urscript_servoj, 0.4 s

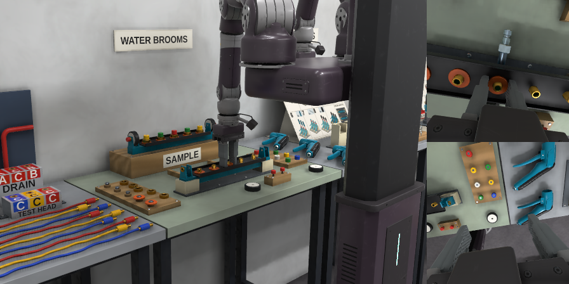R joints 28 26 23 107 0 25 -28, 377 -357 1076, 0 0 -100, 0 -100 0, 94. L joints -31 57 36 76 1 10 30, 382 -5 866, 0 -1 -100, 0 -100 1, 30. Torso joints 885. Base. Camera -739 1107 1298, 71 -66 -23, -68 -73 0
servoj([0.4874, 0.4465, 0.3968, 1.8597, -0.0005, 0.4387, -0.4871]) # right
rq_move(0) # right
servoj([-0.5402, 0.9933, 0.6361, 1.3330, 0.0154, 0.1699, 0.5266]) # left
rq_move(172) # left
set_torso([0.885])
set_base([0.000, 0.000, 0.0000])

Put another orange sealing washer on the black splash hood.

servoj([0.4868, 0.4467, 0.3966, 1.8594, -0.0008, 0.4392, -0.4862]) # right
servoj([-0.5396, 1.0014, 0.6371, 1.3282, 0.0143, 0.1651, 0.5270]) # left
rq_move(255) # left
set_base([0.000, 0.000, -0.0001])
